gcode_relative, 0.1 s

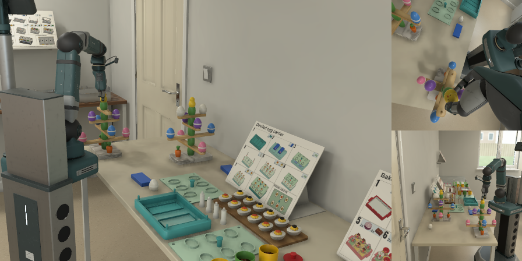R 491 197 305, 48 36 -80, -64 -48 -60, 20, tips 16 23 125, 14 69 125, 6 45 62. Base. Camera -1128 -1308 745, 83 49 -27, 52 -86 3

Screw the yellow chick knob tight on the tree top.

G91 G1 X0.0 Y0.4 Z1.0 A0.0 B0.0 C1.9 S6.1
M100 (thumb) 0.0 -7.1 1.0
M100 (index) -1.0 7.1 1.0
